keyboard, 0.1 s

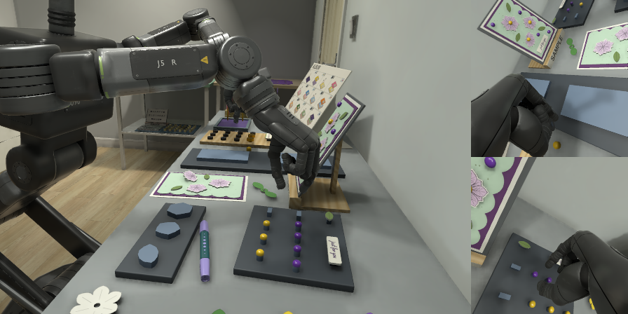R 105 229 539, 0 100 0, 94 0 -34, 12, tips 15 28 124, 15 66 126, 6 43 74, -10 40 66, -21 39 60. L 10 212 958, 0 100 -1, -63 0 78, 0, tips 21 -44 80, 18 -46 124, 7 -44 75, -10 -40 66, -22 -39 60. Base. Camera 325, 1 32 95, 100 -3 0

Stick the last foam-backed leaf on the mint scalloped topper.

R> w1 x1 L> w1 B 0 -2 0.2
